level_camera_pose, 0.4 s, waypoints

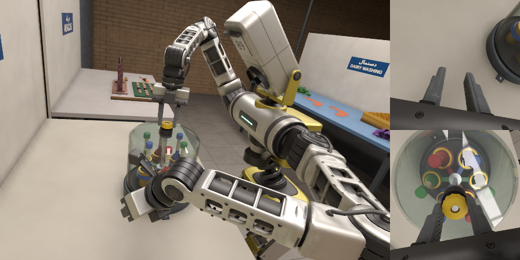R -43 298 738, 0 100 0, 100 0 -1, 37. L -78 400 440, -46 77 44, 69 0 72, 30. Base. Camera 571, 6 39 92, 99 -16 0
R489574435500600500600500499037 L481600360454577544569500572030 B500500500

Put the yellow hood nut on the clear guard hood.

R489574434500600499600500500047 L480600360454576545569500572030
